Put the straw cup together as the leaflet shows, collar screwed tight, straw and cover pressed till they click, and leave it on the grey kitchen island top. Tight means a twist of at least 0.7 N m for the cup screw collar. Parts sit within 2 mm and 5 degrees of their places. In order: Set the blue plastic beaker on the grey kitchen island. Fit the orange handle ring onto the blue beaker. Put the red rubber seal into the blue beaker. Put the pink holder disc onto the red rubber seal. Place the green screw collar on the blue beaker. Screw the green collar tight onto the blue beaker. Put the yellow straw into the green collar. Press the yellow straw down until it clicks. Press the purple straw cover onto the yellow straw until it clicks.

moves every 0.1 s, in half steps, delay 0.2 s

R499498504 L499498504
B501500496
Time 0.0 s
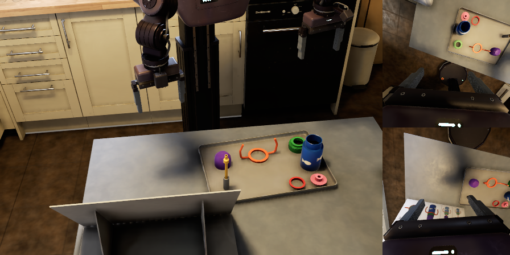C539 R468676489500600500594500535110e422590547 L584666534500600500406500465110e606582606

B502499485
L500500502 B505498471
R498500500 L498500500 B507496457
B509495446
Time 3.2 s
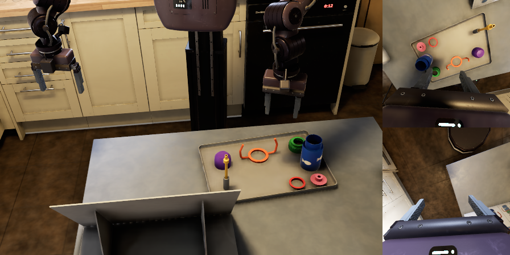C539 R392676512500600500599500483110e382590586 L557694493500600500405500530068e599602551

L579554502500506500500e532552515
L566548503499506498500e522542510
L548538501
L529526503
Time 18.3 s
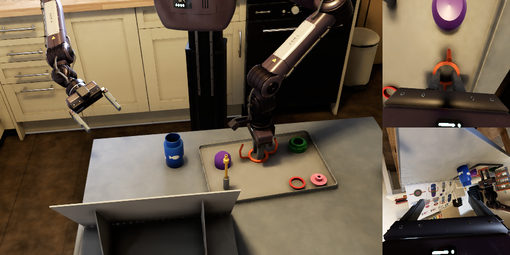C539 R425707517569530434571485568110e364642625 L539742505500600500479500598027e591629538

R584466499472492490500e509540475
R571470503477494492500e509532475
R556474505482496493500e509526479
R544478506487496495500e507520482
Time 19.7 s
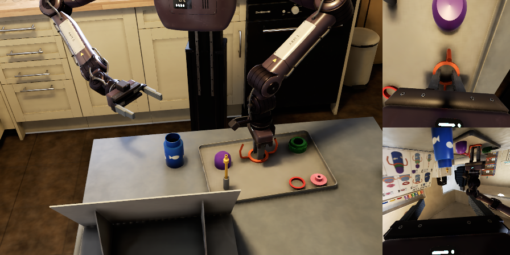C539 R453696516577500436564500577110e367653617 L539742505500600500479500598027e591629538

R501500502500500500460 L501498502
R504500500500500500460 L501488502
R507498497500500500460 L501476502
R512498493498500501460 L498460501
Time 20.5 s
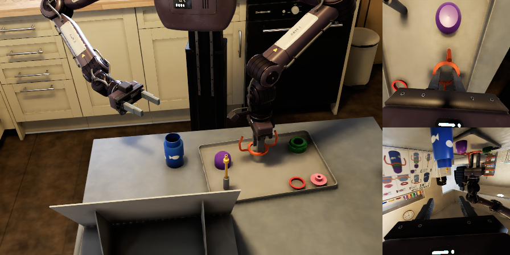C539 R457696514577500436564500577048e368656615 L537730505500600500482500598027e592625539

R507500497 L428446493499530498500e446468469
R503500501 L416454492500534500500e436474466
R501500502 L410460492500536500500e425478466
L407460491500538500500e418478469
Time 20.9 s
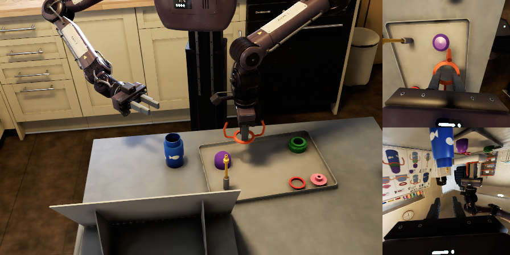C539 R458696512577500436564500577030e368657614 L522718503500600500503500600027e583618534

L407460491500538500500
L407460491500538500500
L407460491500538500500
L412460491500538500500
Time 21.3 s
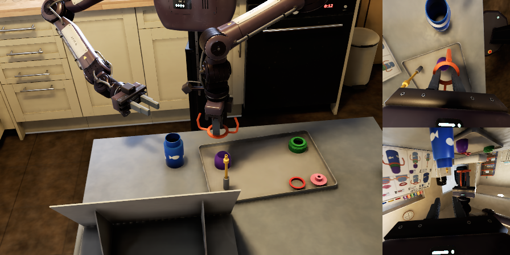C539 R458696512577500436564500577030e368658614 L501709500500600500532500595027e565613528

L414462493501536502500
L426468494501532502500e423480502
L441474494498526501500
L462480497498518501500
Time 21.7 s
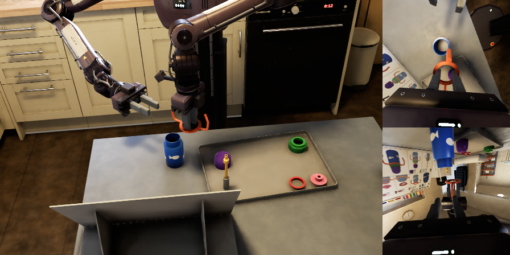C539 R458696512577500436564500577030e368657614 L482701498500600501557499582027e547609527

L478488499500510500500
L491494499
hold
L503498501
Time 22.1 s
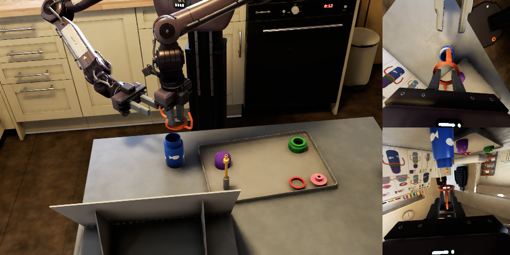C539 R458696512577500436564500577030e368657614 L476699498501600500564500577027e540607528

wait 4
R503498501 L505500502
R505498502
L505498502
hold
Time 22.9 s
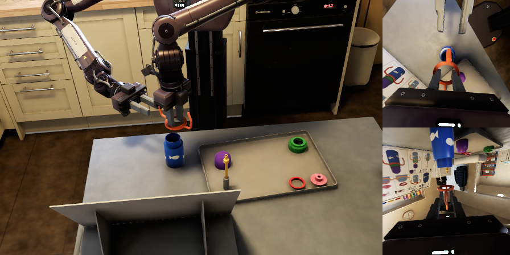C539 R458696512577500436564500577030e368657613 L476699497501600500564500577027e540607528

hold
hold
R507498495
R514498487500498500500
R526498480
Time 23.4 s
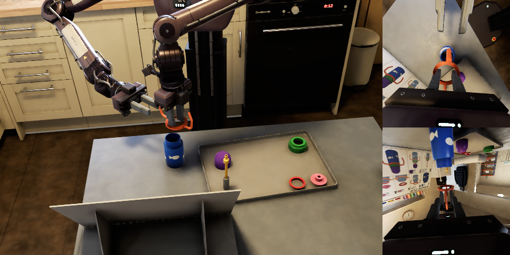C539 R459696512577500436564500577030e369658613 L476699497501600500564500577027e541607528

R533498475
R535498475
R530498479498498501484
R523498484
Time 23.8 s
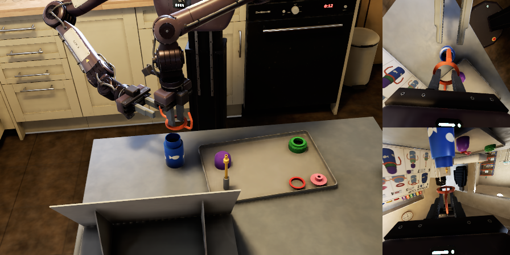C539 R464696507578500437563500578030e372663608 L476699497501600500564500577027e541607528

R516498491500500500500
R509498496
hold
hold
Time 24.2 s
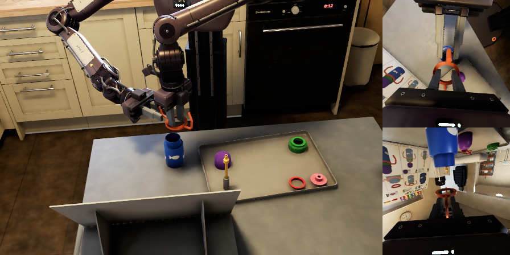C539 R468696504578499437563500578014e373665605 L476699497501600500564500577027e541607528

R502498504500500500486
hold
hold
hold
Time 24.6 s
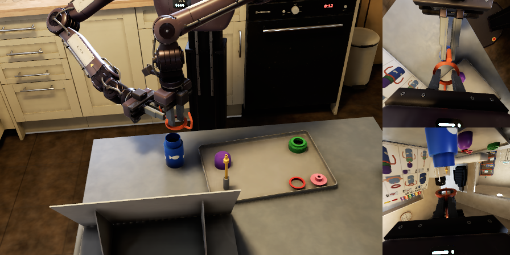C539 R468696504578499437563500578006e373665605 L476699498500600500564500577027e540607528

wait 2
L503500501500502500490
L503500501500502500490
L505500502500500500490
hold
L503498503498500501494
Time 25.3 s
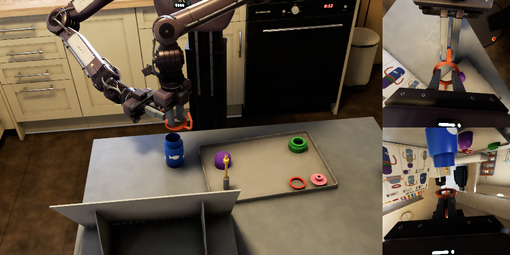C539 R468696504578500437563500578006e373665605 L476699497501600500564500577020e540607528

hold
L501488502501500502483
L501474502e493474509
R503498501494500507500 L503452501500500500500e491460515
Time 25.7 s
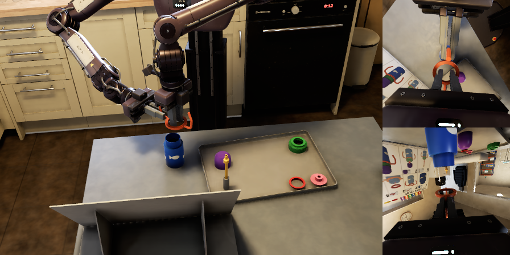C539 R468696504578499437563500578006e373665605 L476698497500600500564500577003e541607528

R502498504481500517500 L502430504e493456518
R500500504461502531500 L502428504e494452522
R500500504440502547500 L503444503e491460519
R500500504427500559500 L503466503
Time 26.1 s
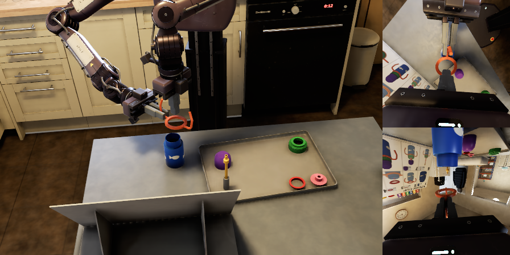C539 R468696504578500437562520576006e373664605 L476685497500600500564500577000e541596532

R497502503421502566500 L504486500
R497502503418502569500
R498502505417502570500
R499500507414500569500e496486486 L502498504
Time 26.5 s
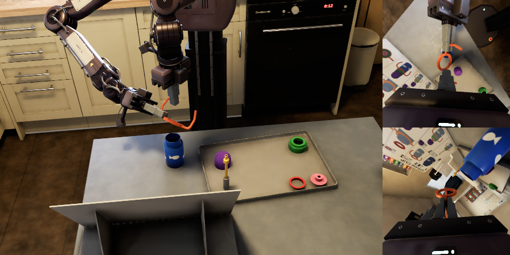C539 R467697505577500436536582544006e372662604 L476681497500600500564500577000e540593534

R499500507414500569500
R498500505417500570500
R498502505417500570500
R498500505417500570500
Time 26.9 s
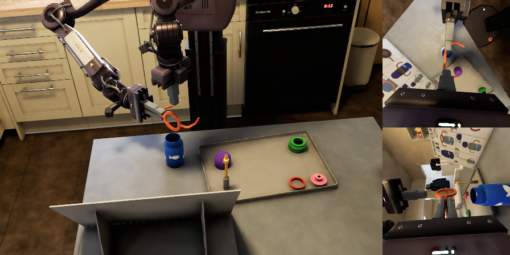C539 R466697506577500436485597482006e371659602 L476681497500600500564500577000e540593534

R498502505417502570500
R498502505418500567500
R498504505421498566500e498488486
R500514504436498559500
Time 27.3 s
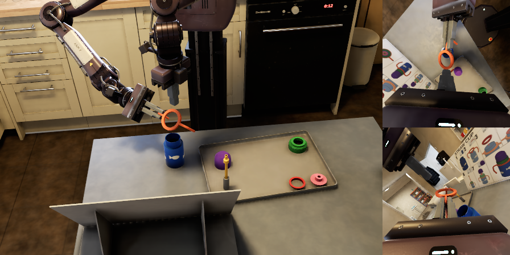C539 R465698506577500436444549433006e370657601 L476681497500600500564500577000e540593534

R502526504457500548500
R502540504480498535500
R502550504499498524500
R502548504509500516500
